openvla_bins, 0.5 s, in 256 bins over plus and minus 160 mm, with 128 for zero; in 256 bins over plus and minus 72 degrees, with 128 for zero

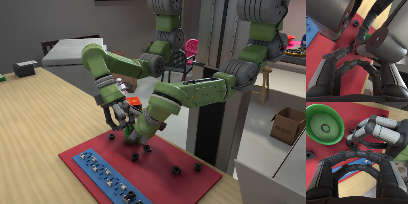R -91 88 702, 39 92 5, 57 -20 -80, 0, tips 18 -7 130, 18 4 131, -18 6 131, -18 -6 131. L -49 110 733, -33 47 82, 34 -75 57, 15, tips 18 16 146, 18 -15 146, -18 -5 143, -18 6 143. Base. Camera 508, 0 -89 -45

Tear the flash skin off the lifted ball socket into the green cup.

135 136 179 137 121 152 0 128 130 127 128 125 126 128 126 126 128 131 125 127 154 70 113 107 86 0 128 130 129 128 126 129 128 127 129 128 131 130 128 128 128
